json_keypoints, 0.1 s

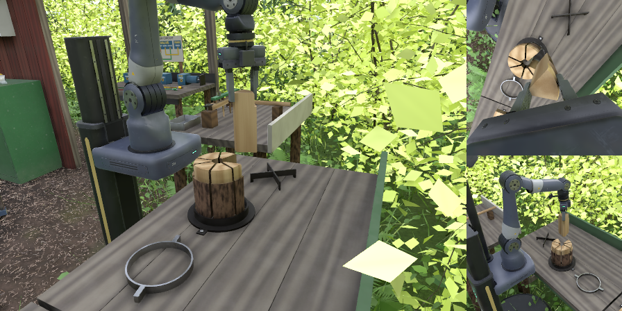R 447 -52 341, 0 0 -100, 67 75 0, 51. Base. Camera 808 -784 497, -44 82 -37, 89 46 -4
{"arm": {"points": [447.1, -51.9, 460.9, 423.7, -78.7, 340.9, 471.1, -25.5, 340.9]}, "base": [0.0, 0.0, 0.000]}

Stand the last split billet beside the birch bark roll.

{"arm": {"points": [430.0, -65.1, 453.6, 406.7, -83.9, 333.6, 453.9, -46.7, 333.7]}, "base": [0.1, 0.0, 0.000]}
